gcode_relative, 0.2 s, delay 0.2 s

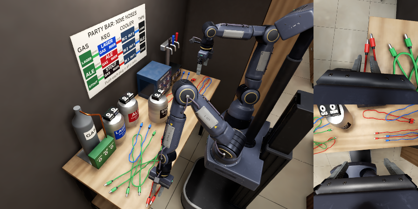R 348 -145 1171, 0 0 -100, 0 -100 0, 110. L 293 478 799, -1 42 -91, 100 1 0, 24. Base. Camera 106 814 1759, 36 -64 -68, -86 -50 1

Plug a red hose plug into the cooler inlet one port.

T2 G91 G1 X0.4 Y5.8 Z-0.2
